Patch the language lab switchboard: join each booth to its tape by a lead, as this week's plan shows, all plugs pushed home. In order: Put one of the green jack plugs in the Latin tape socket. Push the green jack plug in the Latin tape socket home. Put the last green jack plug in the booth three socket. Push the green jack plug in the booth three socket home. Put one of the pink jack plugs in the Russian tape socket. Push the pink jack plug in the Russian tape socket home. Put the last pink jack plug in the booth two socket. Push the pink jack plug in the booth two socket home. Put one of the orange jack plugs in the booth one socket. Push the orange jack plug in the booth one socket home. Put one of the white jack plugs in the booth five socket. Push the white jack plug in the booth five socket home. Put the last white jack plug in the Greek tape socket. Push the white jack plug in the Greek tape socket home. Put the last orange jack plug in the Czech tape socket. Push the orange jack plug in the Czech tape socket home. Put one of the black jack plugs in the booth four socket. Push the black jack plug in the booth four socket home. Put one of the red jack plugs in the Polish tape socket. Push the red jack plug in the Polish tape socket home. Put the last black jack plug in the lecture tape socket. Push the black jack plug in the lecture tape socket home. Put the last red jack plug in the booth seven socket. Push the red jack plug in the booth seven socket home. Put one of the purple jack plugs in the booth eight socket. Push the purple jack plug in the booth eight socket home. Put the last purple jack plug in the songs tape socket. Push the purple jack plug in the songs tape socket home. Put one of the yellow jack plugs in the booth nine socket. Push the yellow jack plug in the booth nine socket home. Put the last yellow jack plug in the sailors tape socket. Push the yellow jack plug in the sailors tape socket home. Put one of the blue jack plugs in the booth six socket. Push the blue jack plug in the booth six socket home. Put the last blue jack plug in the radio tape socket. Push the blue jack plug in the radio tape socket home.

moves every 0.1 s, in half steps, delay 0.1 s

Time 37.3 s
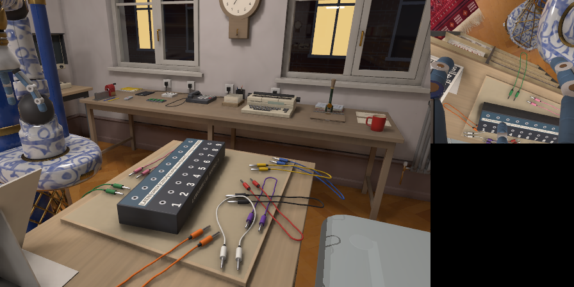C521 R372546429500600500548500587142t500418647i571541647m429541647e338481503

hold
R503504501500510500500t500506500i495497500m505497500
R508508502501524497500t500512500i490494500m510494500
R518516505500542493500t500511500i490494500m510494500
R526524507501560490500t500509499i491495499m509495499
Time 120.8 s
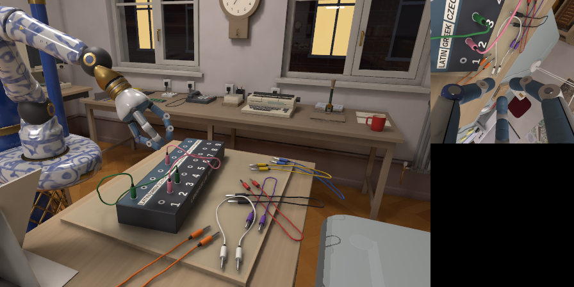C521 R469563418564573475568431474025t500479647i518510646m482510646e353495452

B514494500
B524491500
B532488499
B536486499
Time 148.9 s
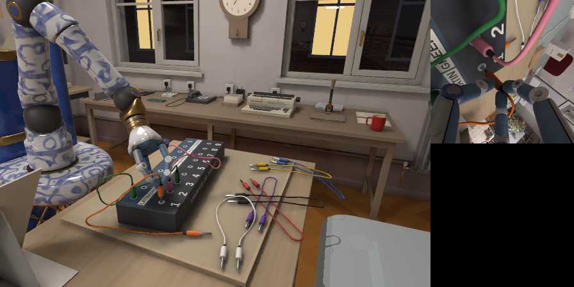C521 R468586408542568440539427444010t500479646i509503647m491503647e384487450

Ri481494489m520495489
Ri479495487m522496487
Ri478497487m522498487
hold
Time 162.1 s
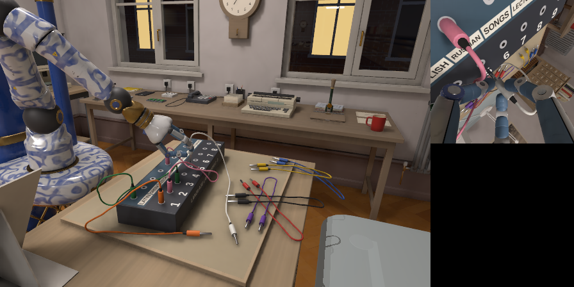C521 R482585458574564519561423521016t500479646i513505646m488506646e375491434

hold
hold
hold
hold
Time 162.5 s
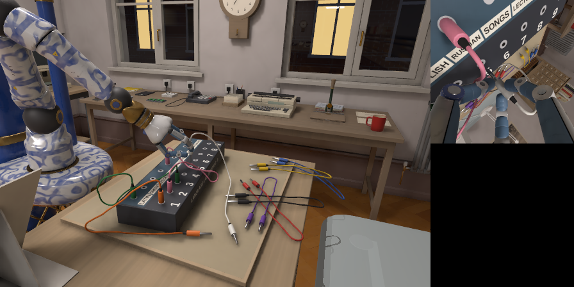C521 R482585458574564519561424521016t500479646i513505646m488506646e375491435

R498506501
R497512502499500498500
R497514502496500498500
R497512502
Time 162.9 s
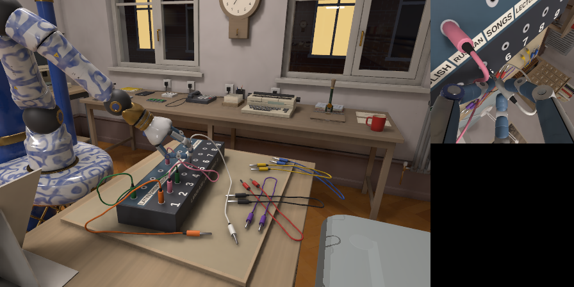C521 R481587458575564519561423521016t500479646i513505646m488506646e376491435

R498510501
R499508498
R500508500
R498508501
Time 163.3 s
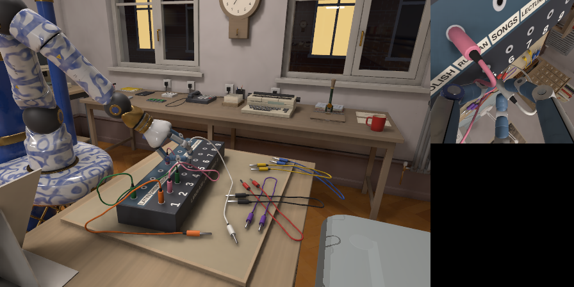C521 R481589458575564518560423522016t500479646i513505646m488506646e378491436

R500506500
R500504500
hold
hold
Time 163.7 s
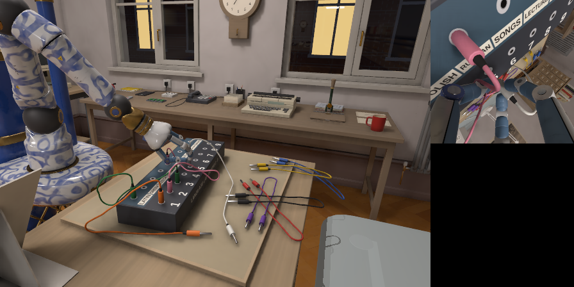C521 R481590458575564518560423522016t500479646i513505646m488506646e379491436

R500500500
hold
hold
R500504500499500498500
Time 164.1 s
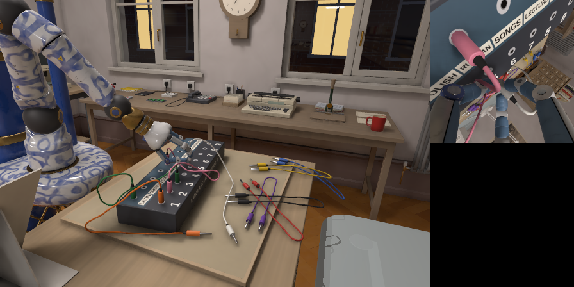C521 R481590458575564518560423522016t500479646i513505646m488506646e379491437

R500510500
R500512500
R500512500
R499514498
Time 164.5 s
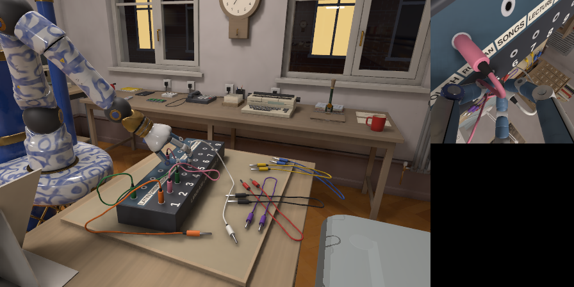C521 R481592458575563518560423522016t500480646i513506646m488507646e381491437

R500514500
R500512500
hold
hold
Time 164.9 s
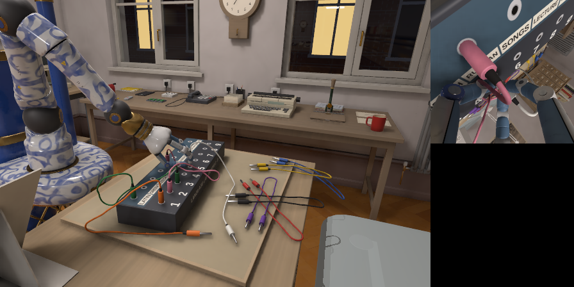C521 R481594458575563518560423522017t500480646i512508646m487508646e382492436

hold
hold
Rt500493501i510506500m490506500
Rt500493500i509505498m491505498
Ri509505498m491505498
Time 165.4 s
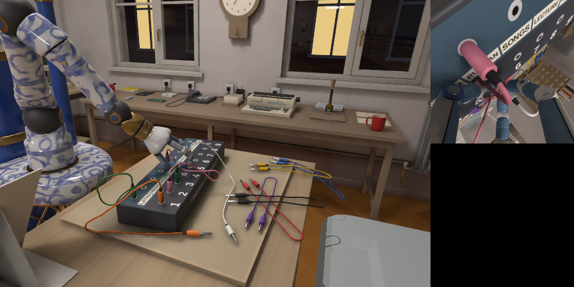C521 R481594458575563518560423522023t500477647i515509646m485510645e382492436

Rt500497500i505503500m495503500
Ri501500502m499500502
Ri499499502m501498502
hold
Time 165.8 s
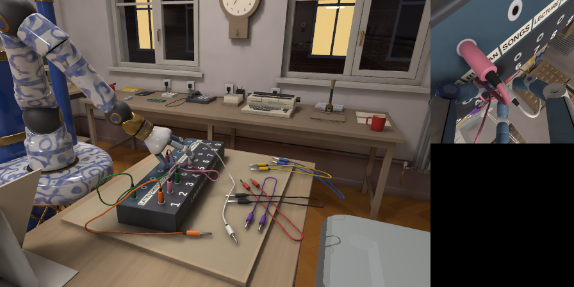C521 R481594459575564518560423522034t500476646i522513646m478513646e383492436

Rm502499501
Ri499499500
Rm501500500
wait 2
R499488498503502505500
R500476500506502508500
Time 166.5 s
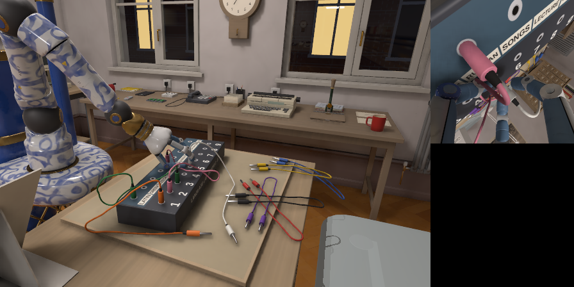C521 R481594459575564518560423522030t500476646i520511646m480512646e383492436

R501468502506502508500
R501470502506504508500
R501482502
R500494500501500502500
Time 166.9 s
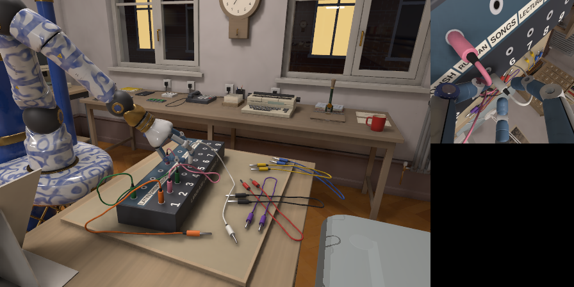C521 R481588459571568518566427518032t500474646i520511646m480512646e377491436

hold
hold
hold
Ri491495500m509495500
Ri490494500m510494500
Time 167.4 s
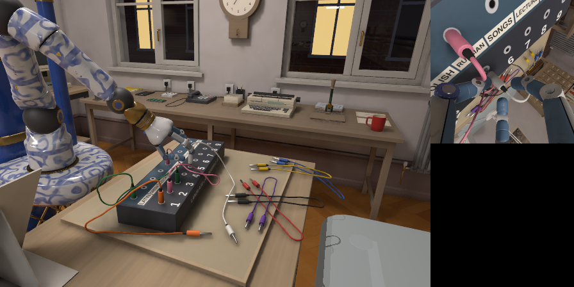C521 R481588459571568519566427518032t500474646i520511646m480512646e377491436

Ri489494499m511494499
Ri489494497m510494497
hold
Ri492495496m509495496
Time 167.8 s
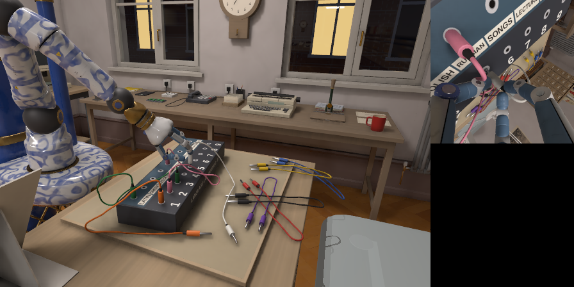C521 R481588459571568519566427518015t500474646i509505646m491505646e377491435

Ri488494494m513493494
Ri484493492m514494494
Ri483494491m516494493
Ri481495489m518496491
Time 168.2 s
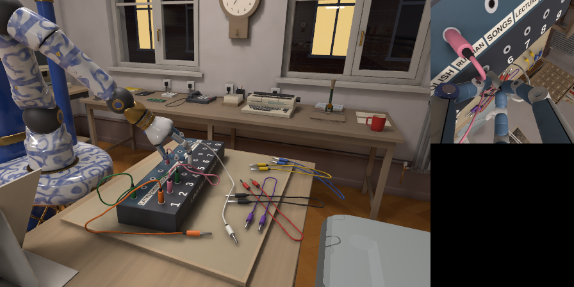C521 R481588459571568519566427517013t500474646i508502646m492502646e376491435

Ri478496487m521496488
hold
R501504502
R501508502
R503512501
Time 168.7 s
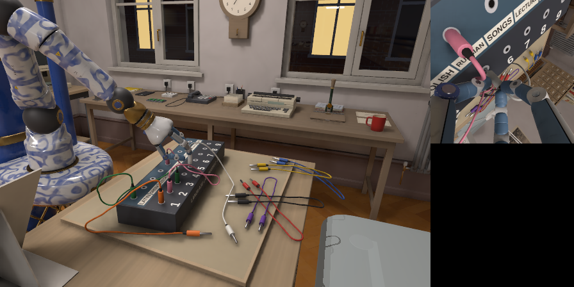C521 R481588459571568519566427517012t500474646i507502646m493502646e377491436

R503516501
R503518501i494499496m506498495
R504522502i492498494m508497493
R506524501i490496492m511496492
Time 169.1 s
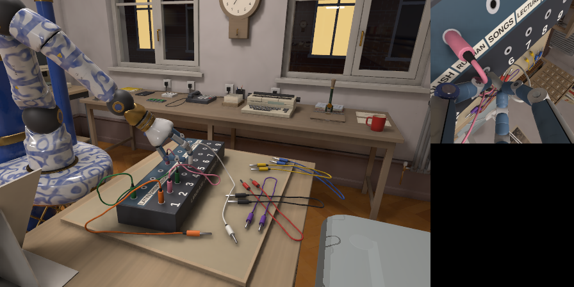C521 R481589459572567519565426517014t500474646i507505646m492505646e379491436

R504522502i486492491m516492490
R504524502i486490491m515491492
R506528501i488489494m513491494
R504530502
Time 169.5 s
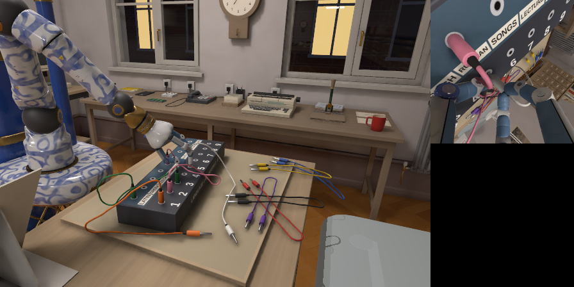C521 R481591459572567519564425517016t500474646i508508645m491508645e380492436

hold
R507528503
Ri492490497m508490497
Ri490490496m510491497
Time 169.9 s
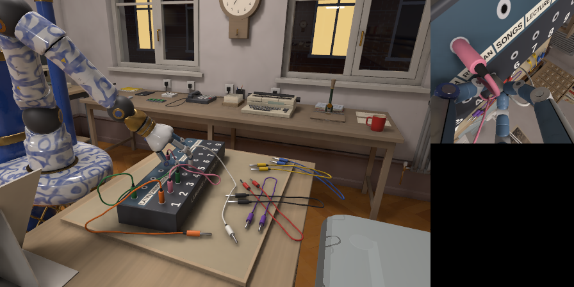C521 R481593459572567519564426517014t500474646i508505645m491505645e381492436

hold
R506514501t500505500i503500499m497500499
R503504501i515508499m486508499
R500494500t500505500i517509499m484509499
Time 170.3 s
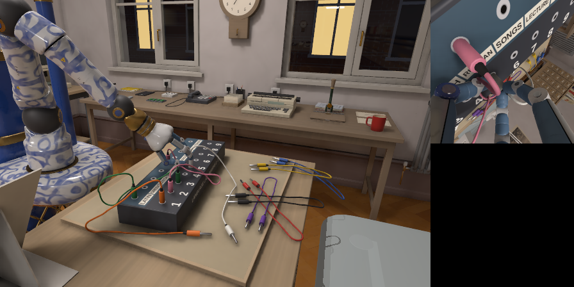C521 R481592459572567519565426517014t500475646i508505647m491505647e381492436

R500488500i516509500m485509500
R497490499t500500501i504502501m496502501
R493492500t500498500i497499501m502499501
R485488496t500498500m504498501
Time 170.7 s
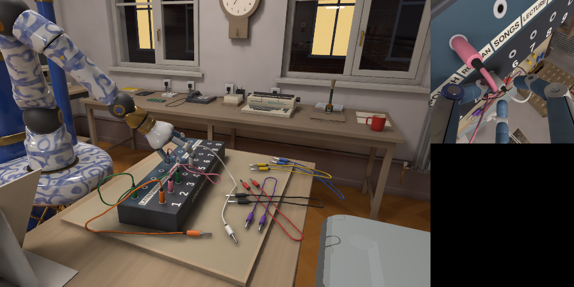C521 R481591459571568519566427518034t500480646i524514646m476514646e379492436

R471476493
R462464489m502499500
R459460489
R462462489
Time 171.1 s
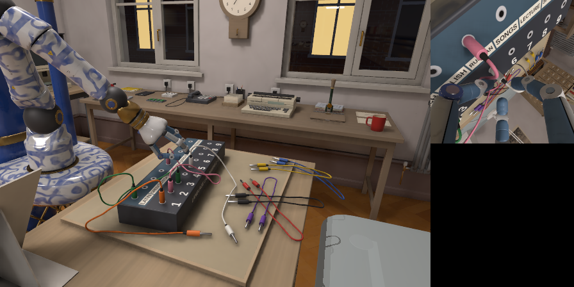C521 R475586457571568518566427518030t500478646i520512647m480512647e370491435

R477476494
hold
hold
hold
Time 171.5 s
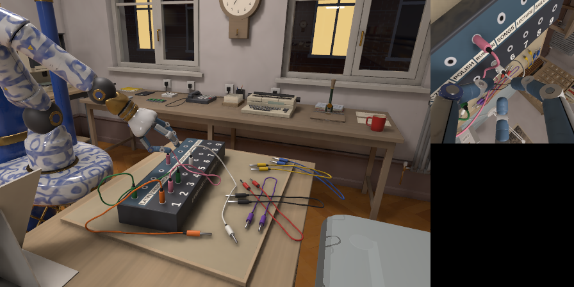C521 R470581456571568519566427518029t500478646i520512647m481511647e360491434

R506484491487494502500t500502500i498499500m502499500
R516466480471488503500t500504499i495497498m505497498
R526450471453480505500t500501500i499499500m501499500
R536444460438474508500
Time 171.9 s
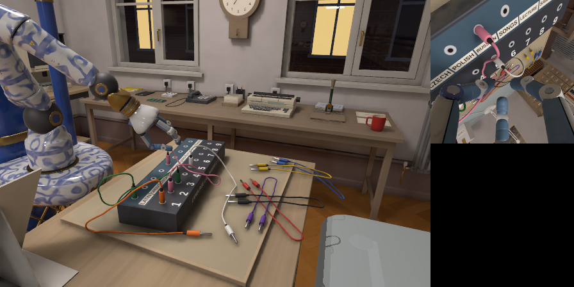C521 R472577454569571515565430528025t500479646i518511646m482510646e360490436

R545458448430468513500
R551478442428464519500e561490527
R554498437429464523500e574500511
R555508435430464525500
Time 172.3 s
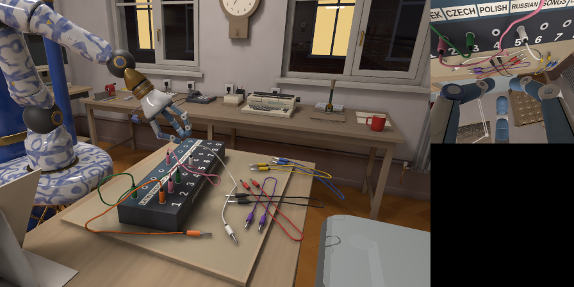C521 R480569443561579493558461571025t500479646i518510646m482510647e368487443

R557512434433462530500
R557516434435462536500
R558518432438462541500
R558518435441462544500
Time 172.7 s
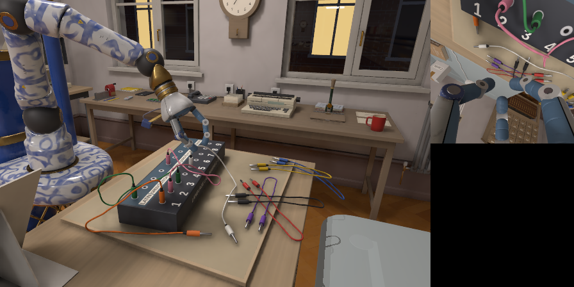C521 R492571427548582469536513592025t500479646i518510646m482510647e386492438

R551526440447464543500
R545538448454470540500
R536558460466476535500e574558489
R528578470474482527500e564558488
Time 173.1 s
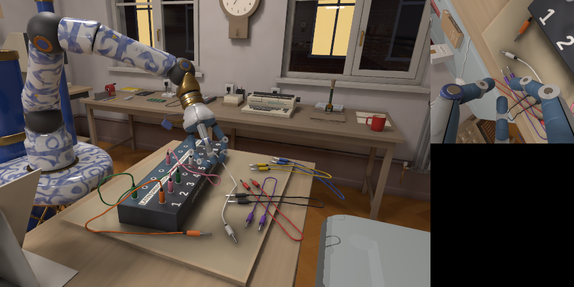C521 R503576413533579449501554584025t500479646i518510646m482510647e405503434

R521590477480486520500e555554492
R516594484485488517500e553554496
R514590488488490515500e545552496
R509578489491492511500
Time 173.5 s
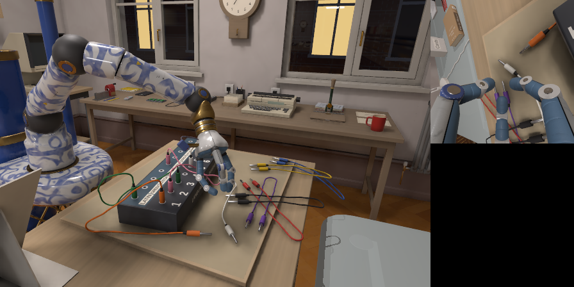C521 R508594407526576440482565574025t500479646i518510646m482510647e417515432

R506556494493496507500
R501536497496498505500
R500516500
R500504500
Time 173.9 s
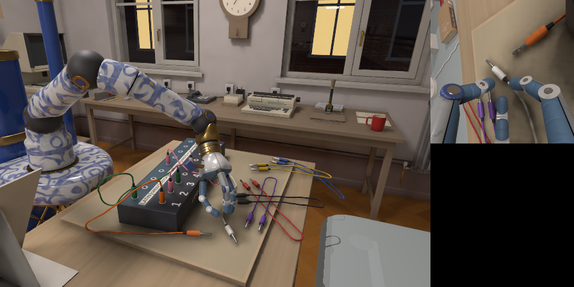C521 R509607406523574437474567570025t500479646i518510646m482510647e424523432

hold
hold
R504502488
R508506476500502500500
R512508471
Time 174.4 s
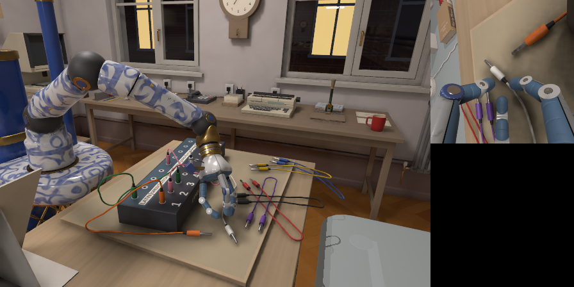C521 R510607404523574437474567570025t500479646i518510646m482510647e424524431

R510508472
R510506472
R508506473500502500500
R506512484
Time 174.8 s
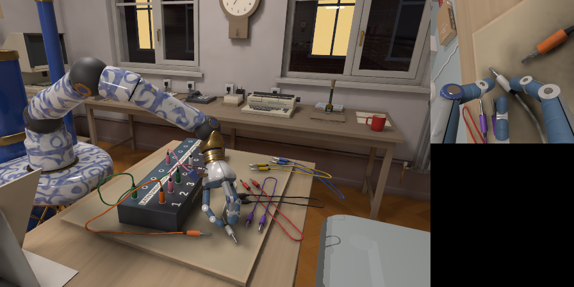C521 R512609398522574437475567570025t500479646i518510646m482510647e426528430

R502516496
R500514500
R498512501
hold
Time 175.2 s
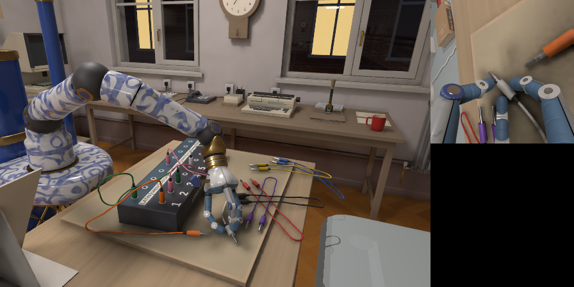C521 R513612397521574437476567570025t500479646i518509646m482509646e426529430

hold
Ri500503501m500503501
Rm500504501
Ri490497501m510497501
Ri485494495m516494494
Rm515495494
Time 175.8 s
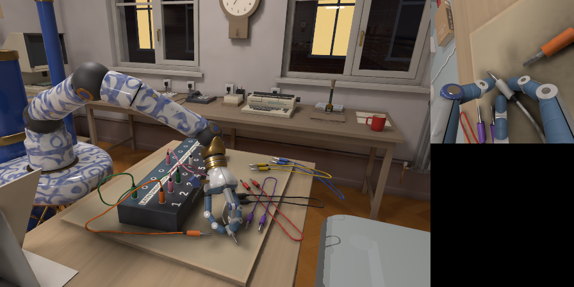C521 R513612397522574437475567570019t500479646i515507647m485506647e426529430

Ri491499496m509499496
Ri491501497m508501497
hold
Rm509501497
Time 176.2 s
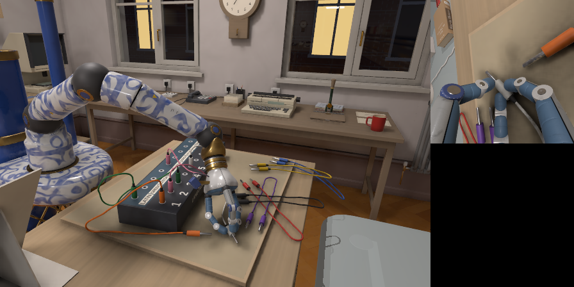C521 R513613396521574437475567570016t500479646i513505646m488504646e426530430

hold
hold
hold
hold
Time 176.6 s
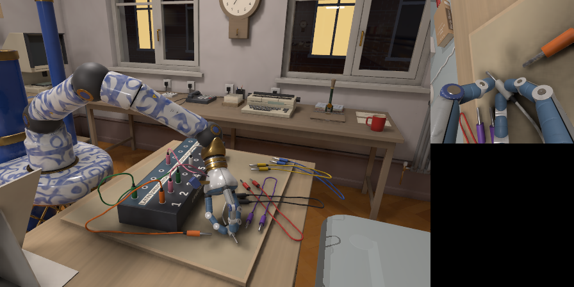C521 R513613396521574437476567570016t500479646i513505646m488505646e426530430

hold
R500492500
R500482500e492494496
R498464501502502496500e485482496
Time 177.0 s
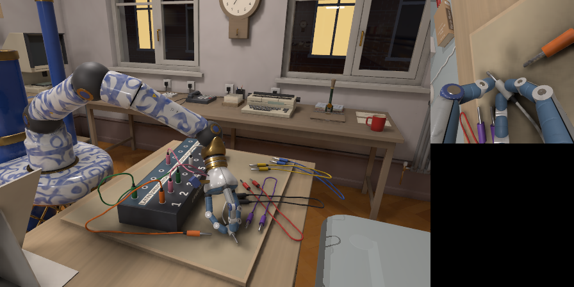C521 R513611397521574437475567570016t500479646i512506646m488506646e426529429

R492448503504504492500e476468497
R484430506508506487500e463452496
R478420507512508482500e452442493
R475412509516510480500e443438494
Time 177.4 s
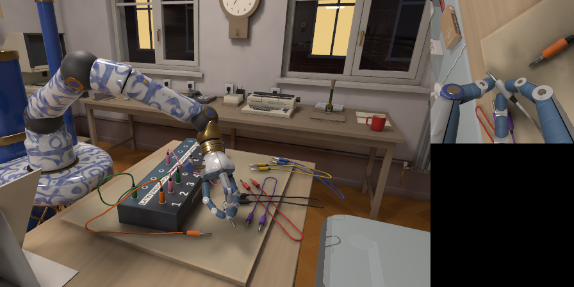C521 R510597398526576440485564575016t500479646i512506646m488506646e418519429

R473408511517512479500e440440497
R472408512519514478500
R470410513521514477500
R464420514527516475500
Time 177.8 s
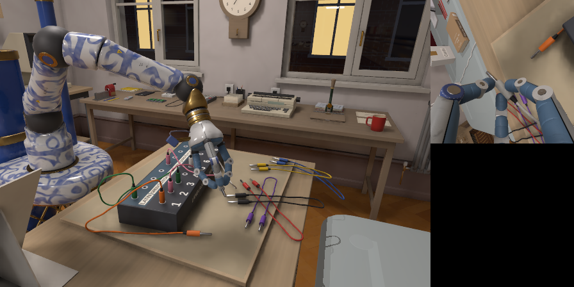C521 R504577401534578448503555584016t500479646i512506646m488506646e404506429

R455432515534520468500
R444448520544528461500e403454502
R435460524554534459500
R430470525562534459500
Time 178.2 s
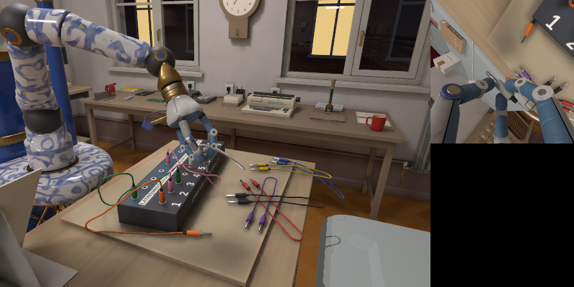C521 R493565406547581465532522592016t500479646i512506646m488506646e384495431

R427474527566534461500
R423480529567534467500e386494487
R417486531569534473500e383514472
R411494533569530478500
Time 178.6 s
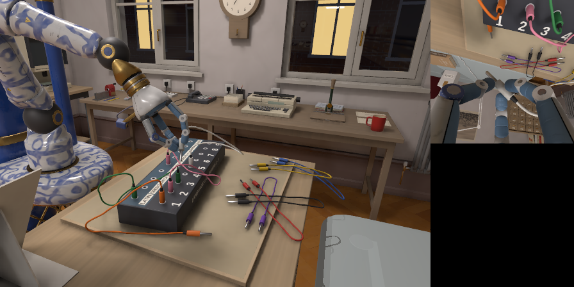C521 R476561413561578489554469578016t500479646i512506646m488506646e359493431

R407498538569528481500
R407502538567526485500
R412508537564522488500
R431524529556516494500
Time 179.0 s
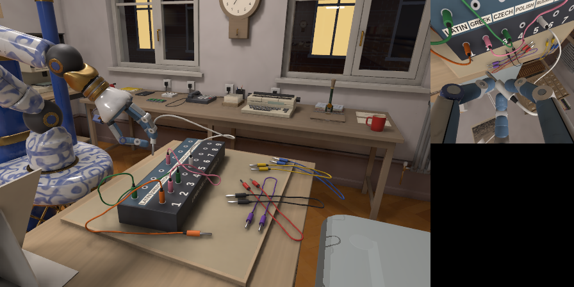C521 R459561421570571509560435547016t500479646i512506646m488506646e339499427

R453542519542512498500
R478564507526506499500
R496576501514502500500
R503576498510502501500
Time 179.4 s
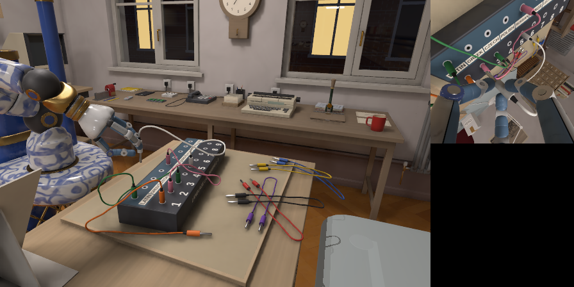C521 R451572425573565521561424523016t500479646i512506646m488506646e326510421

R504566499
R502546499503502501500
R502526499
R500510500
